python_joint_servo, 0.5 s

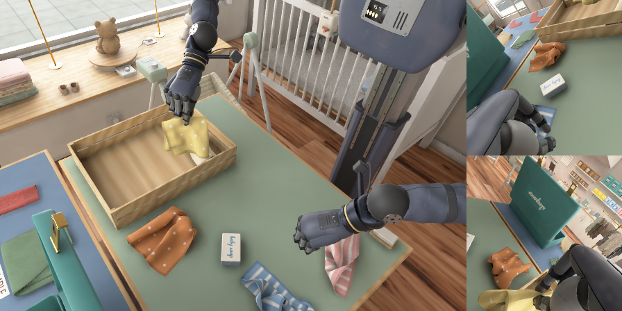R joints 77 68 -106 113 26 -24 58, 530 -238 1046, 22 11 -97, 86 45 25, 0, tips 13 34 124, 17 47 124, 7 45 63, -11 43 56, -22 42 51. L joints 31 49 -60 102 53 -43 7, 475 165 928, -6 -7 -100, -76 65 0, 0, tips 15 -36 125, 16 -57 126, 6 -43 75, -10 -40 66, -22 -39 60. Torso joints 878. Base. Camera 872 329 1604, -46 -51 -72, -76 65 3
right.servo_j([1.336, 1.182, -1.852, 1.973, 0.456, -0.413, 1.015])
right.gripper.move(0.000)
right.move_thumb(0.013, 0.034, 0.124)
right.move_index(0.017, 0.047, 0.124)
right.move_middle(0.007, 0.045, 0.063)
right.move_ring(-0.011, 0.043, 0.056)
right.move_little(-0.022, 0.042, 0.051)
left.servo_j([0.537, 0.864, -1.039, 1.786, 0.921, -0.743, 0.118])
left.gripper.move(0.000)
left.move_thumb(0.015, -0.036, 0.125)
left.move_index(0.016, -0.057, 0.126)
left.move_middle(0.006, -0.043, 0.075)
left.move_ring(-0.010, -0.040, 0.066)
left.move_little(-0.022, -0.039, 0.060)
torso.move(0.878)
base.move(0.000, 0.000, 0.000)

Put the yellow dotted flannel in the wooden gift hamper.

right.servo_j([1.172, 1.217, -1.665, 1.818, 0.261, -0.367, 1.220])
right.move_thumb(0.017, 0.055, 0.117)
right.move_index(0.021, 0.028, 0.115)
right.move_middle(0.007, 0.044, 0.063)
right.move_ring(-0.011, 0.044, 0.055)
right.move_little(-0.021, 0.041, 0.052)
left.servo_j([0.538, 0.864, -1.039, 1.786, 0.922, -0.743, 0.118])
